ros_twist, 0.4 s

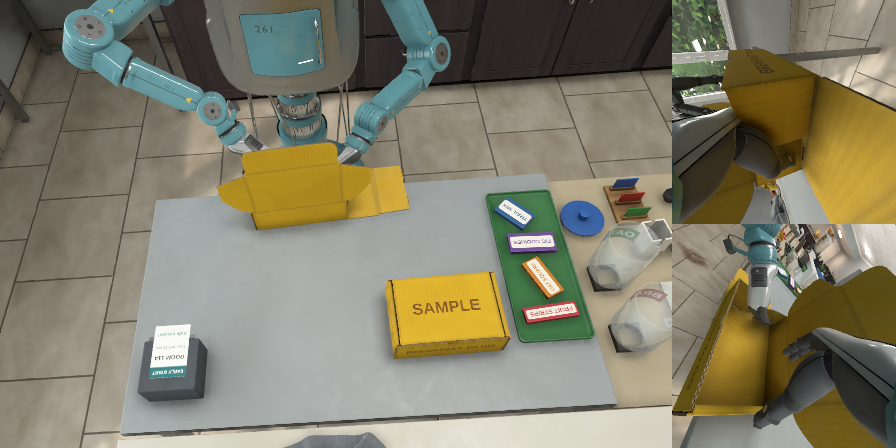R 470 -65 893, 19 -7 -98, 43 90 2, 93, tips 15 -8 124, 21 101 125, 4 101 126. L 484 116 806, 77 7 -63, -7 100 3, 0, tips 13 -38 123, 20 -50 125, 4 -48 125. Base. Camera 1277 122 1950, -54 -2 -84, 5 100 -5

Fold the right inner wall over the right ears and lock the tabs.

right_twist: {linear: {x: -0.016, y: 0.084, z: -0.106}, angular: {x: 0.24, y: 0.34, z: -0.68}}
right_gripper: {position: 0.096}
right_thumb: {thumb_x: 0.000, thumb_y: 0.000, thumb_z: 0.000}
right_index: {index_x: -0.001, index_y: 0.006, index_z: -0.002}
right_middle: {middle_x: 0.000, middle_y: 0.000, middle_z: 0.000}
left_twist: {linear: {x: 0.000, y: -0.006, z: 0.000}, angular: {x: 0.00, y: 0.00, z: 0.00}}
left_gripper: {position: 0.001}
left_thumb: {thumb_x: -0.007, thumb_y: 0.091, thumb_z: 0.048}
left_index: {index_x: 0.003, index_y: -0.058, index_z: 0.028}
left_middle: {middle_x: -0.002, middle_y: -0.035, middle_z: 0.019}
cmd_vel: {linear: {x: 0.000, y: 0.000}, angular: {z: 0.000}}
